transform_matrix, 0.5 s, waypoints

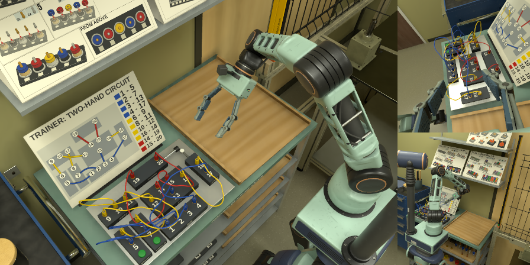R 463 142 284, 1 70 -72, 100 -2 0, 83. Base. Camera -25 697 1208, 42 -44 -80, -71 -71 1
matrix: 0.011 1.000 0.010 0.463 0.718 -0.015 0.696 0.142 0.696 0.000 -0.718 0.284; gripper: 0.083
base: 0.000 0.000 0.000

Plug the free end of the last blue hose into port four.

done
